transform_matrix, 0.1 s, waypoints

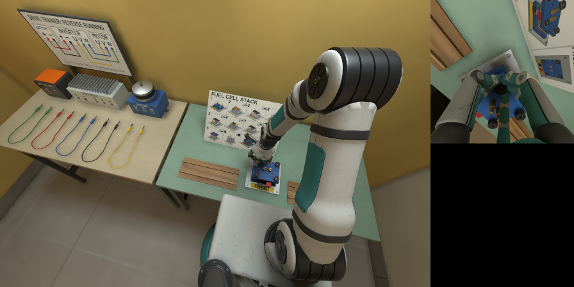R 448 85 88, 0 0 -100, 14 -99 0, 19, tips 0 -17 145, 12 -7 144, 13 9 144, -7 19 146, -10 -17 143. Base. Camera 11 206 909, 50 12 -86, 25 -97 0
matrix: 0.991 0.136 0.004 0.448 0.136 -0.991 -0.003 0.085 0.003 0.004 -1.000 0.088; gripper: 0.019; thumb: 0.000 -0.017 0.145; index: 0.012 -0.007 0.144; middle: 0.013 0.009 0.144; ring: -0.007 0.019 0.146; little: -0.010 -0.017 0.143
base: 0.000 0.000 0.000

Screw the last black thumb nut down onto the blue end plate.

matrix: 0.990 0.139 -0.002 0.443 0.139 -0.990 0.000 0.084 -0.002 0.000 -1.000 0.093; thumb: 0.000 -0.018 0.144; index: 0.012 -0.007 0.143; middle: 0.010 0.009 0.143; ring: -0.009 0.019 0.146; little: -0.009 -0.019 0.142
